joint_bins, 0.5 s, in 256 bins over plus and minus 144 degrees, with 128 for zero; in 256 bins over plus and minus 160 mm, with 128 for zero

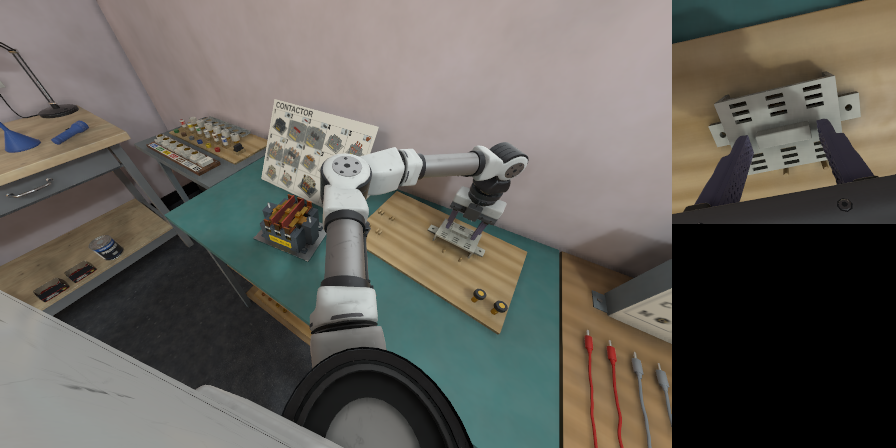R joints -27 99 92 88 81 88 -42, 777 -172 62, 0 0 -100, -33 -95 0, 61. Torso joints 610. Base. Head 20 47. Camera 245 27 551, 64 23 -73, 34 -94 0

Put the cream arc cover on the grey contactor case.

128 128 128 128 128 128 128 141 128 128 128 128 128 128
